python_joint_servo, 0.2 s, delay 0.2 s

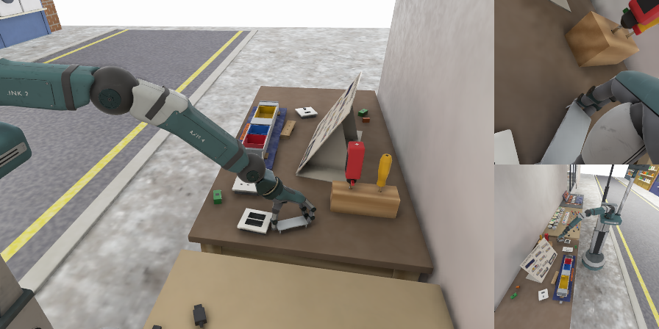R joints 70 89 46 7 -11, 320 -685 25, -10 -6 -99, 48 -88 1, 89, tips 15 -5 124, 24 101 126, 6 98 125. Torso joints 865. Base. Camera -402 -731 688, 82 19 -54, 21 -98 -3
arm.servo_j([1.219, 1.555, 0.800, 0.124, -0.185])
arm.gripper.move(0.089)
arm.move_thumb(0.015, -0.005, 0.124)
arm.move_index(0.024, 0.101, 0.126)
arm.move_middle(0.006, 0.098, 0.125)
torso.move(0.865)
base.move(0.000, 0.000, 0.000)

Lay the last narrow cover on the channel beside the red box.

arm.servo_j([1.219, 1.461, 0.898, 0.121, -0.185])
arm.gripper.move(0.075)
arm.move_thumb(0.015, 0.003, 0.125)
arm.move_middle(0.006, 0.094, 0.125)
